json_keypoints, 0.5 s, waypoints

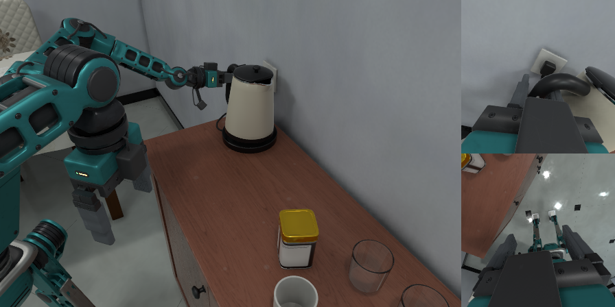R 408 40 328, 0 0 -100, 0 -100 0, 94. L 331 785 162, 72 67 -20, 70 -67 26, 36. Camera 684 -247 716, -27 73 -63, 94 33 -3
{"right": {"points": [408.1, 39.9, 448.1, 408.0, 96.9, 328.1, 408.1, -17.1, 328.1]}, "left": {"points": [244.8, 705.0, 185.4, 350.5, 766.4, 169.2, 311.4, 803.9, 154.4]}}

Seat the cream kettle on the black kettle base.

{"right": {"points": [407.7, 38.8, 447.7, 407.7, 95.9, 327.7, 407.7, -18.1, 327.7]}, "left": {"points": [238.1, 698.1, 166.6, 332.2, 772.1, 153.3, 318.6, 785.7, 147.7]}}
